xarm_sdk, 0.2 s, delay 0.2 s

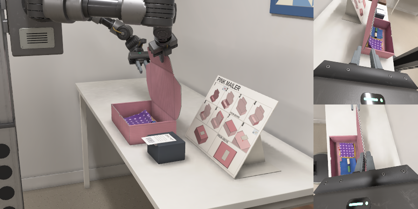R 559 -72 1114, 27 64 -72, 93 0 36, 6. L 577 248 998, 0 -85 -53, -100 0 -1, 26. Base. Camera -32 -1623 1412, 33 90 -29, 94 -34 1
right.set_servo_cartesian([559.1, -71.6, 1114.3, 153.6, -37.0, 106.9])
right.set_gripper_position(49)
left.set_servo_cartesian([577.3, 248.0, 998.3, -179.4, -57.8, -90.3])
left.set_gripper_position(204)
base.move(0.0, 0.0, 0.0)

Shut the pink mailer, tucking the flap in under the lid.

right.set_servo_cartesian([550.2, -71.5, 1106.9, 138.4, -32.4, 115.4])
right.set_gripper_position(55)
left.set_servo_cartesian([578.0, 248.1, 998.1, -179.5, -57.8, -90.3])
